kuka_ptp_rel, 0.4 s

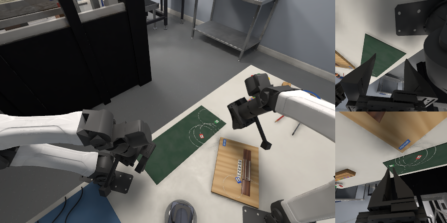R joints 23 0 114 41 81 -20, 361 -155 85, 32 32 -89, -71 70 -1, 10. L joints 69 -47 142 69 104 49, 110 194 79, 32 -16 -93, 30 95 -6, 75. Camera -85 20 642, 63 16 -76, 25 -97 0

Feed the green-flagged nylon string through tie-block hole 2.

R: PTP_REL {A1 1.35, A2 21.77, A3 -25.73, A4 13.85, A5 4.45, A6 9.91}
